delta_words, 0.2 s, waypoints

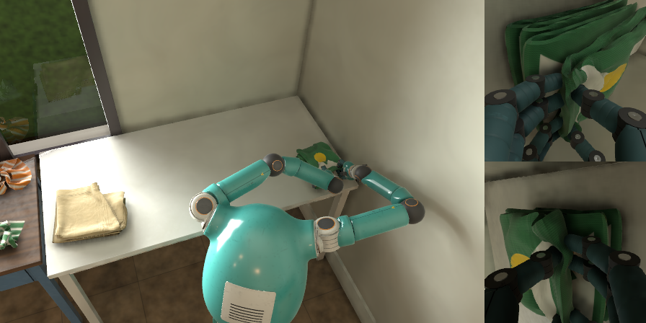R 527 1519 1273, -18 70 69, 33 71 -62, 0, tips 0 -9 145, 12 6 147, -12 7 147. L 449 1520 1231, 4 65 76, -33 -71 63, 3, tips 0 13 145, 12 -8 146, -12 -7 147. Base. Camera 1608, 3 76 65, 100 -4 0

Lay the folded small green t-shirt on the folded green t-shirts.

R right 0t500525485i500480489m500480490 L near 1 tipaway 0 close 3t500489495i500506497m500509496 B500500500
